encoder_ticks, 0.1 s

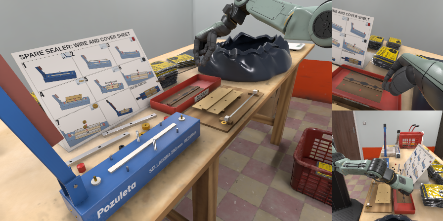R joints -33 43 62 34 -79 -18, 585 512 120, -35 19 -92, 50 87 -1, 0, tips 20 43 148, 22 68 150, 8 54 76, -14 52 67. Torso joints 632. Base. Camera -239 406 352, 83 28 -48, 27 -96 -9
1670,2536,2751,2434,1146,1848,0,20,43,148,22,68,150,8,54,76,-14,52,67,632,0,0,2048

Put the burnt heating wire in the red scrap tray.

1682,2571,2647,2445,1203,1797,0,23,62,141,24,49,142,8,54,75,-14,52,67,632,0,0,2048
